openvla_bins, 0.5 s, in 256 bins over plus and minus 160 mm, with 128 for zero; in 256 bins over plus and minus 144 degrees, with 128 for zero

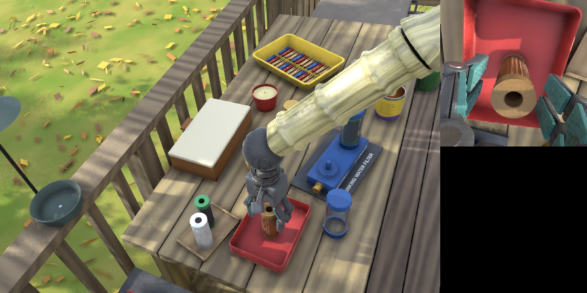R 120 163 940, 14 68 72, -79 -36 50, 70. Base. Camera 889, -14 -69 -71

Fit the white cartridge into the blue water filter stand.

125 116 116 128 127 127 169 128 128 128
